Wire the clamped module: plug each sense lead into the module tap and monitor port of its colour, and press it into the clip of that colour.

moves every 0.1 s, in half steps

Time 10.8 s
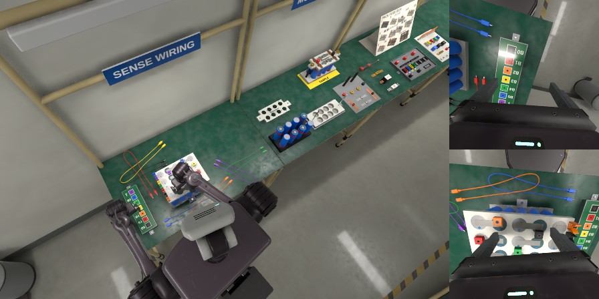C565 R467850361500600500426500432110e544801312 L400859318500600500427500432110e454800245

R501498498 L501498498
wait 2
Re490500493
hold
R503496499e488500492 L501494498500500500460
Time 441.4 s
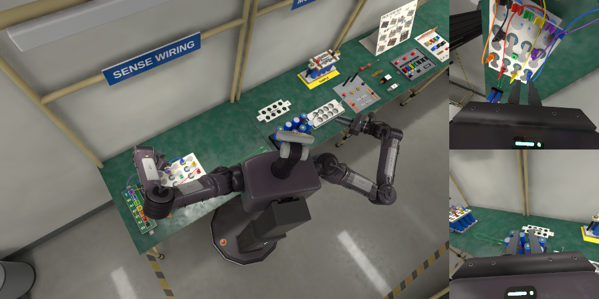C565 R666800446421534551555500584018e692782338 L449826383546586524428520566014e458728308

L534490522543554492500
L534490522548552493500
L533490519551548495500
L530490520553544496500
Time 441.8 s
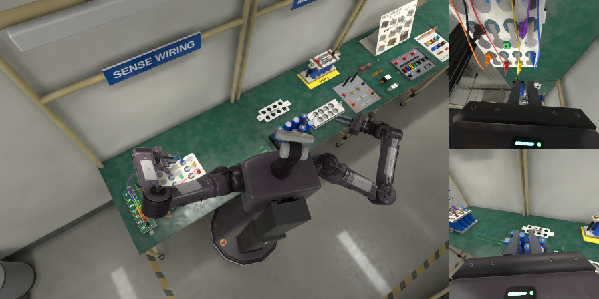C565 R666800446421534551555500584018e692782338 L456824388561573530461494592014e456731309

L530490517550540497500
L526490515544536498500
L520492513537530498500
L517494511530524498500
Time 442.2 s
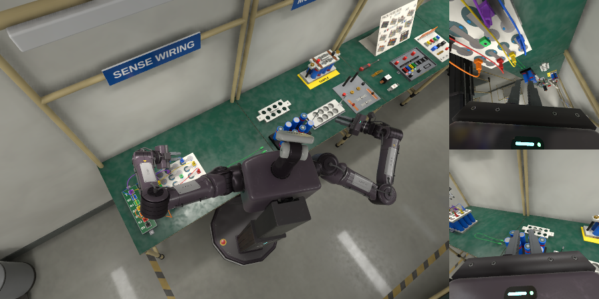C565 R666800446421534551555500584018e692782338 L462822391571561535486463592014e454734309

L513494506523518498500
L509496501514512500500
L506498499507506500500
hold
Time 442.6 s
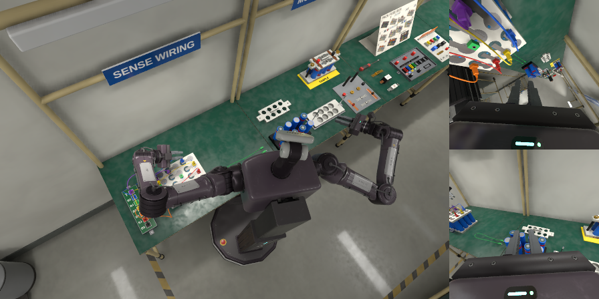C565 R666800446421534551555500584018e692782338 L464821393575556534495452588014e453735310

hold
hold
B497505497
B492513492
B487523485
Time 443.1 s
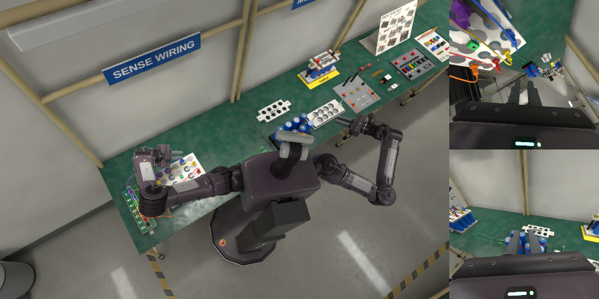C565 R666800445421534552555500584018e690782335 L464821393575556534496453588014e450735310

B482532479
B478540474
B474547471
B472552467
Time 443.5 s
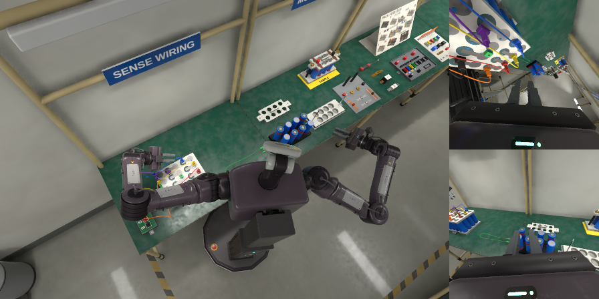C565 R658799423426534558561500579018e675783313 L452821387578556528503453588014e434735306

B470556464
B469558462
B468558462
L498500499 B469557463
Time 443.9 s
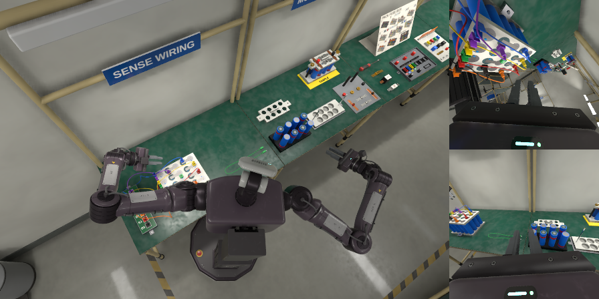C565 R645800395433534566570500571018e649782284 L437821383581556519513453587014e409735304

B471555464
B473551467
B475545471
B479538475
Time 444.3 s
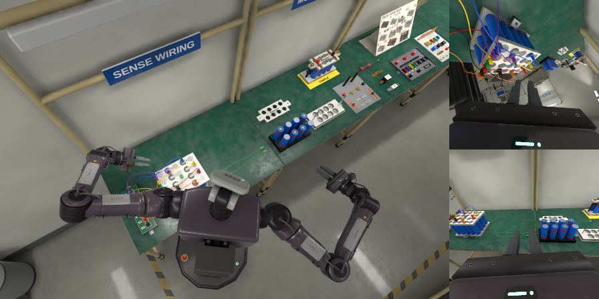C565 R630799371440534572577500564018e624782260 L422821380582556511521452585014e387735305

B483530480
B488521486
B493512492
hold
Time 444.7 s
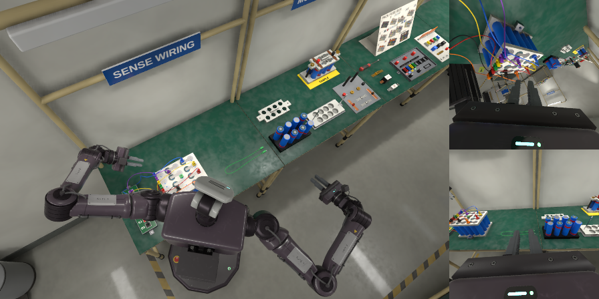C565 R623799360444534575580500560018e612782250 L415821379583556507525452584014e377735306

hold
hold
hold
hold
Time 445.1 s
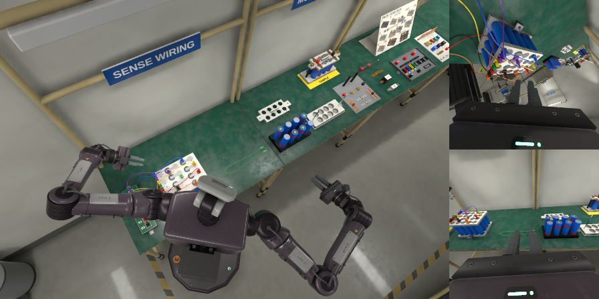C565 R625800361443534575580500560018e612782250 L417821380583556507525453584014e377735306

hold
hold
hold
hold
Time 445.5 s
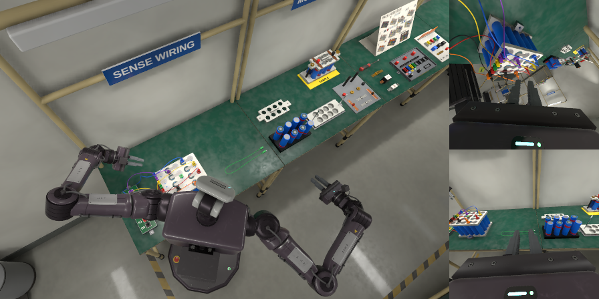C565 R624799361443534575580500560018e612782250 L416821380583556507525453584014e377735306

L501480498502500497500
L500468500507498490500
L499496502512494477500
L498540503516492468500
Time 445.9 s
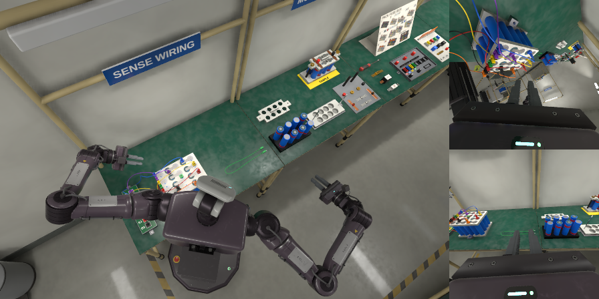C565 R624800361443534575580500560018e612782250 L416818380587548511519447582014e376738303

L497580505514494471500
L494602506508498484500
L493604503496504509500
L494598498486506529500
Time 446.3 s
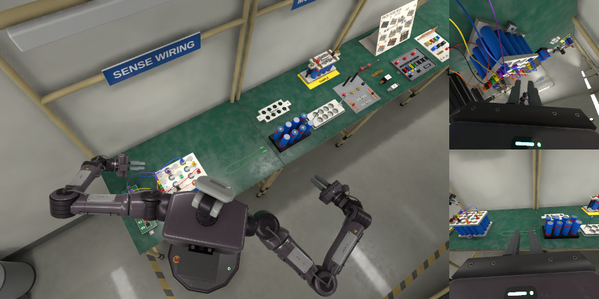C565 R623799361443534575580500560018e612782250 L415838381591538514513441580014e371751312

L499588497484506532500
L505576496488506526500
L509558497493504515500
L512542500
